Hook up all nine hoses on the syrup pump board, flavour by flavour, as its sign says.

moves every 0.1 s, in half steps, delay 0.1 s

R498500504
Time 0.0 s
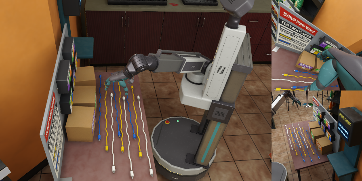C542 R487719492499600499404500529093t515490622i521603619m504605623r487605619l472601598e531680505

R498494504
R499482503e499482498
R499466503e501468497
R499454503e498456497
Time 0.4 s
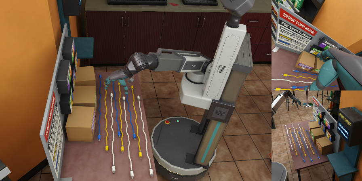C542 R487715492499600499404500529093t515490622i521603619m504605623r487605619l472601598e531676505

R498452504e498454497
R498452504e498454497
R498454504e500456496
R499456503e499456498
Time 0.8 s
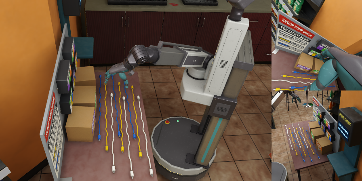C542 R487704493499600499404500529093t515490622i521603619m504605623r487605619l472601598e531666505

R499460503e499460498
R497470502e500470496
R497484502
hold
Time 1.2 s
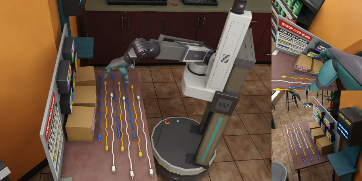C542 R486698492499600500404500529093t515490622i521603619m504605623r487605619l472601598e530659505

hold
hold
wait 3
Ri501500500m501500500r500487503l500496502
Ri502500500r500461499l501477507
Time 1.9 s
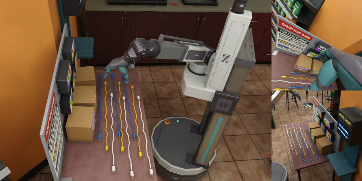C542 R487698492499600499404500529093t515490622i521603619m504605623r487603620l472601599e531659505

Rm502500500r502436478l506450499
Ri502500500r503443462l509441480
Rr503464461l508454468
Rr502487475l505478474
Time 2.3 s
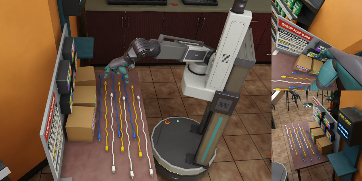C542 R487698492499600499404500529093t515490622i524603619m506605623r490536589l479540587e531659505

Rr501496490l503493485
Rt500501500m500499500r501499496l502498493
R497502499t500505500i500496501m500496500
R499508494t500508500i500493502m500492500
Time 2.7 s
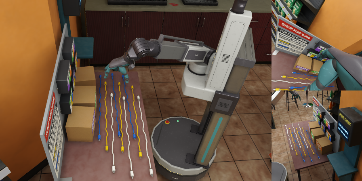C542 R486698492499600499404500529093t515491622i524603619m506605623r491532579l481532572e531659505

R498536485502498496500t500510500i500491503m500490500
R496570479506496494500t500511500i500493502m500489500
R497590476503496501500t500511500i500493502m500489500
R499596475498496508500t500511500i500492501m500488500
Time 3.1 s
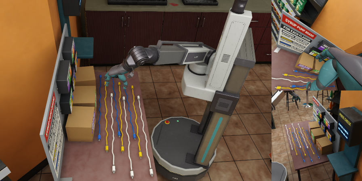C542 R486712487501600502404500527073t515504622i524593622m506591623r492532579l481532571e530671500

R501596476494494513500t500510500i500490501m500488500
R501598476491494512500t500507500i500489500m500488500
R500598477493494511500t500506500i500489500m500489500
R501598476492494510500t500505500i500489500m500489500
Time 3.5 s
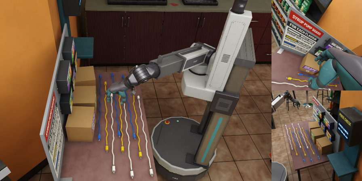C542 R486734481492600498403493523049t515514622i524580623m506577623r492532579l481532571e534692498

R503598475490494511500t500505500i500489500m500495500
R501598476490492511500t500506500i500490500m500495500
R501600476491492508500t500507500i500495500m500496500
R501598476490492506500t500508500i500496500
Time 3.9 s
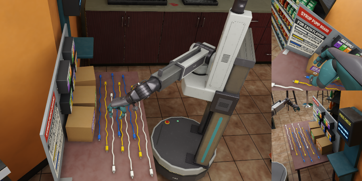C542 R487756474485598491403487518033t515521622i524568623m506569623r492532579l481532571e538713497

R502598473490492506500t500504500
R502596473489492505500t500505500
R502596473489490505500t500506498i499497499m500496499r500500499
R502596473488490503500t500501500i499500500m500499500
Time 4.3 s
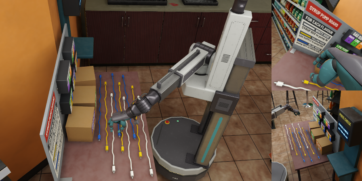C542 R487778467482597482402484513024t515527622i524566623m506567623r492532578l481532571e540733496

R504596472488492503500t500501500i500501500
R504596472487492501500
R502596473488490500500
R502596473487490498500
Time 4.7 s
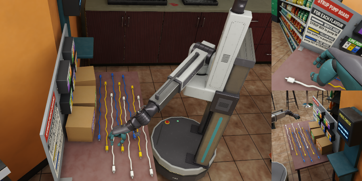C542 R488800460482594472402483508023t515528622i524567623m506566623r492532578l481532571e540753495

R501594471487492498500
R500588474489492497500
R501568478
R499542487499498498500
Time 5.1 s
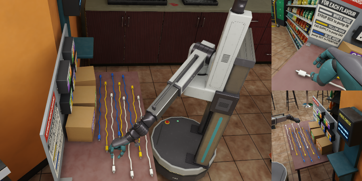C542 R489819454485592465401485503023t515528622i524567623m506566623r492532578l481532571e539770493

R500520496
hold
hold
hold
hold
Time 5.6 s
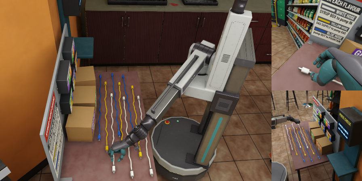C542 R489821453485593465401486503023t515528622i524567623m506566623r492532578l481532571e539772492

R498500501
hold
R497498502
R498498504
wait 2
R495500496502496499500
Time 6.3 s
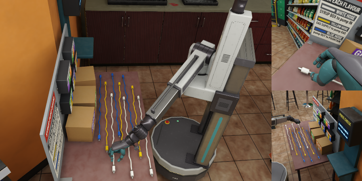C542 R488821453485593465401486503023t515528622i524567623m506566623r492532578l481532571e538772492

R493504488502492499500
R490512480500486500500
R491518478500484500500
R492522484501488497500
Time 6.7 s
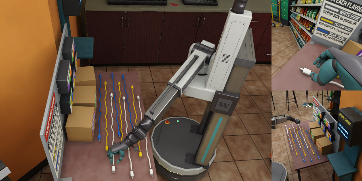C542 R487823450488593465401486497023t515528622i524567623m506566623r492532578l481532571e536774491

R496526493
R499526498500498500500
R501524502
R501522502
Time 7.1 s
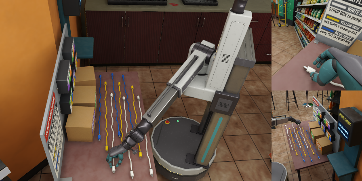C542 R487829447490593465401487491023t515528622i524567623m506566623r492532578l481532571e534778489

R501518502
hold
R499504503
Rt499499500
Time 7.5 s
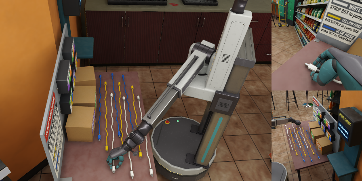C542 R487832447490593465401486491022t516530622i524567623m506566623r492532578l481532571e534781489

hold
Rt499500500i500499500m500498500
Rt499503501i500496500m500495500
hold
Ri500496500m500495500
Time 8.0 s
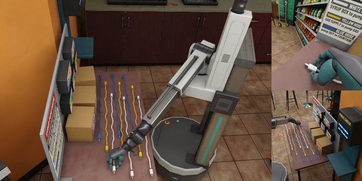C542 R487832447491593465401487491017t516532622i524564623m506562623r492532578l481532571e534781489

Rt499504500i500496499m500495500
Rt499499500i500496500m500499500
hold
Rt499505498i499501500m500496498
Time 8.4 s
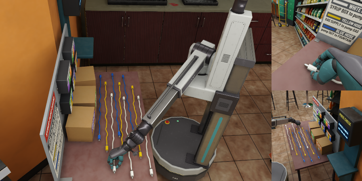C542 R487832447491593465401487491015t516532622i524561623m506561624r492532578l481532571e534781489

Rt500512496i499498499m500492497r500499497l501500497
Rt501518494i499494499m500489496r500499496l502499496
R499502503t501518494i499492498r500499496
Rm499489495r500499496l502499496
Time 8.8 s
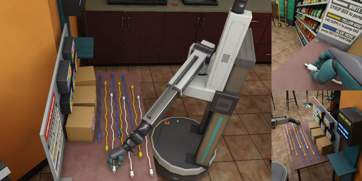C542 R487832447490593465401486491012t517534621i524561623m507560623r492531575l483531567e534781489

Rt500516494r500499496l502499496
Rr500499496
Rm500490496r500499496l501499496
R499500503
R500486507498500501500r500499496l500500497
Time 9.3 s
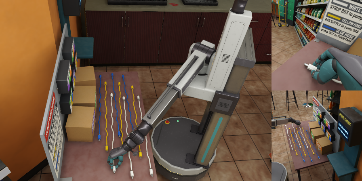C542 R487832447490593465401486491011t517535621i524561623m506559623r492529571l484530562e534781489

R502466511498502501500i498492498r500499496l500500498
R503436520498508501500t499510496i499495499m500493497r500499496l500500498
R505412527501512502500r500500496l501501498
R506398532504518502500
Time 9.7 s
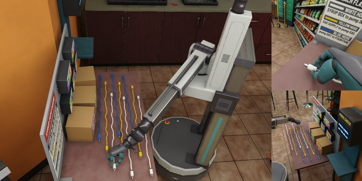C542 R487825449489593464401485494011t517535622i523561623m506560623r492528567l483530559e536775491

R506396532506522501500t500513496i499495499m499492497r499500497l500501499
R506396532506524499500t501515494i499494498m499491496r499500497
R505394535504526500500t501517493
R505396535504526500500t501516494i499493498m500490496
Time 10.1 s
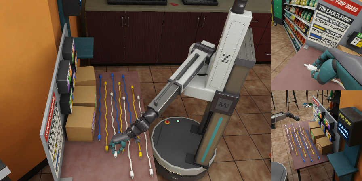C542 R489802457483594470401485508011t516534622i523561623m506560623r492528565l483531557e540755492

R507396534503526501500t501516494i499491498m500489495
R507394534504528502500
R505396535504528502500
R505396535503530501500
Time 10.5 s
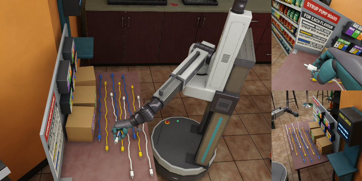C542 R491779464477594476405484528011t516535621i524560622m506560623r492529564l483531556e545736492

R506394536500530500500
R505396535500530500500
R505398535500532500500
R505396535500532500500
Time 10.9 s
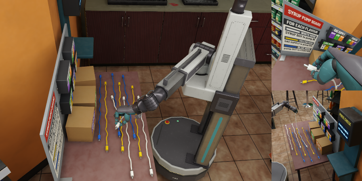C542 R492754473472594483415484550011t516534622i524560622m506559623r492529564l483531556e547712491

R506396536498532501500
R503396536498534501500
R503396536498534501500t502517493i498493498
R503398536498532501500
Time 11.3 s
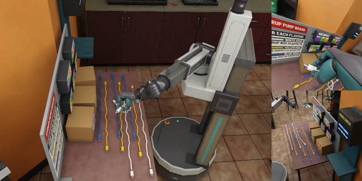C542 R494731481468594488430485570011t516534622i524560622m506559623r492529564l483531556e546693490

R504404533497528499500
R501428525496518500500
R499454517495506503500
R498478508
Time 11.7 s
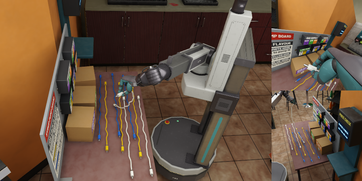C542 R495715486466594491443487581011t516534622i523560622m506559623r492529564l483531556e545680490

hold
hold
hold
hold
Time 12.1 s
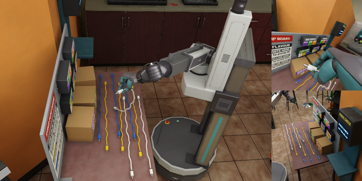C542 R495712487465593490443487581011t516534622i523560622m506559623r492529564l483531556e545678491

hold
R499498506
hold
hold
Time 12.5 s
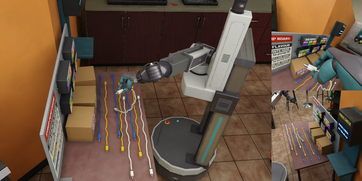C542 R495712487465593490443487581011t516534622i523560622m506559623r492529564l483531556e546678491

hold
R493510511502502499500
R488524522503504498500
R478546537502506496500
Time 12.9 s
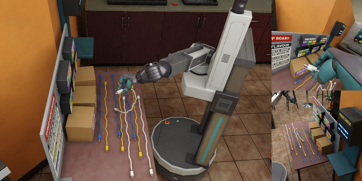C542 R494714488465593492444486581011t516534622i523560622m506559623r492529564l483531556e545679491

R473564552500506496500
R471576560498506497500
R473578562496506498500
R474580564493506497500
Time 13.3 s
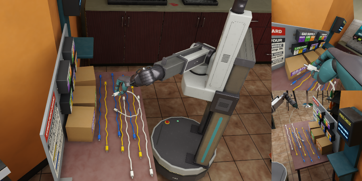C542 R489729499467594493447488584010t516534622i523560622m506559623r492529564l483531556e540690499

R475578565493506497500
R475578565493508497500
R478578563493508497500
R479580565493508497500
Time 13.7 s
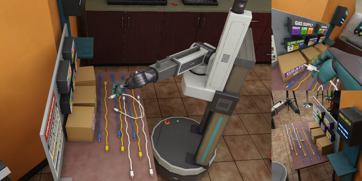C542 R483749514468594489452494587010t516534622i523560622m506559623r492529564l483531556e533708515

R480580567492510495500
R481580568492510495500
R483578567492510495500
R485578566492512495500
